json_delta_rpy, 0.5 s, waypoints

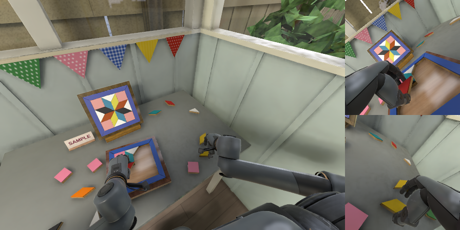R 412 -305 44, 0 0 -100, 94 -35 0, 54, tips 17 11 123, 27 82 125, 6 82 124, -13 40 67. L 425 90 68, 29 2 -96, -96 -4 -29, 32, tips 17 -22 123, 26 -71 125, 6 -71 124, -13 -41 61. Base. Camera 128 -25 625, 69 -22 -69, -30 -95 0

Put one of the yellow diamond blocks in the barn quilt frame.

{"right": {"grip": 0.57, "thumb": {"thumb_x": -0.6, "thumb_y": -0.4, "thumb_z": 0.0}, "index": {"index_x": 0.1, "index_y": -0.3, "index_z": 0.0}, "ring": {"ring_x": -0.2, "ring_y": 0.0, "ring_z": 0.1}}, "left": {"position": {"x": 0.1, "y": 3.0, "z": -21.1}, "rotation": {"roll": 0.0, "pitch": 0.0, "yaw": 0.2}, "grip": 0.18, "thumb": {"thumb_x": 0.6, "thumb_y": -5.1, "thumb_z": -0.9}, "index": {"index_x": 0.0, "index_y": 3.0, "index_z": -0.5}, "middle": {"middle_x": 0.0, "middle_y": 2.1, "middle_z": -0.5}, "ring": {"ring_x": 0.1, "ring_y": -0.1, "ring_z": 0.0}}}
